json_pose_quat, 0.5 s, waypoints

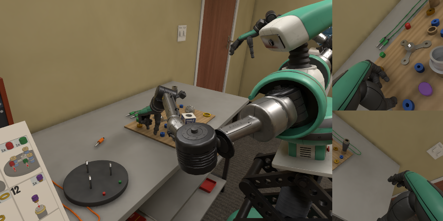R 396 -376 300, 0 0 -100, 100 0 0, 96, tips 15 -12 123, 21 106 124, 4 106 125, -13 107 122, -28 104 102. L 551 209 28, 0 -1 -100, -96 29 0, 23, tips 15 -20 124, 15 -74 126, 6 -43 74, -10 -40 65, -22 -39 59. Base. Camera 21 890 496, 51 -76 -40, -82 -57 4
{"right": {"position": [0.396, -0.376, 0.300], "rotation": [0.000, -0.707, -0.707, 0.000], "gripper": 0.096, "thumb": [0.015, -0.012, 0.123], "index": [0.021, 0.106, 0.124], "middle": [0.004, 0.106, 0.125], "ring": [-0.013, 0.107, 0.122], "little": [-0.028, 0.104, 0.102]}, "left": {"position": [0.551, 0.209, 0.028], "rotation": [0.002, 0.596, -0.803, 0.003], "gripper": 0.023, "thumb": [0.015, -0.020, 0.124], "index": [0.015, -0.074, 0.126], "middle": [0.006, -0.043, 0.074], "ring": [-0.010, -0.040, 0.065], "little": [-0.022, -0.039, 0.059]}, "base": [0.000, 0.000, 0.000]}

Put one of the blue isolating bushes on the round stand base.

{"left": {"position": [0.550, 0.209, 0.053], "rotation": [0.002, 0.601, -0.799, 0.003], "gripper": 0.026, "thumb": [0.015, -0.018, 0.124], "index": [0.015, -0.076, 0.125], "ring": [-0.010, -0.040, 0.066], "little": [-0.021, -0.039, 0.059]}}
